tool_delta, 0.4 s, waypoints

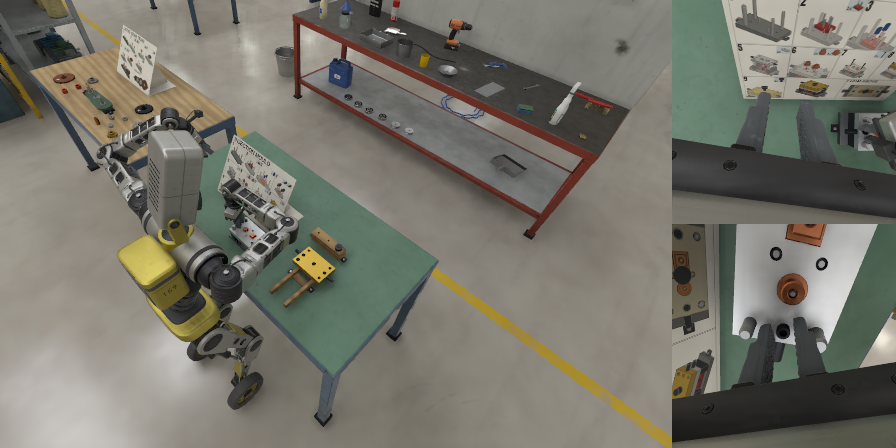R -334 1166 949, 0 100 0, -31 0 -95, 20. L -466 938 1153, 40 87 30, 59 0 -81, 28. Base. Camera 2108, 5 77 64, 100 -7 0

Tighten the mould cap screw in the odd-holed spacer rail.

R500500500500500491507 L500500500 B500500500
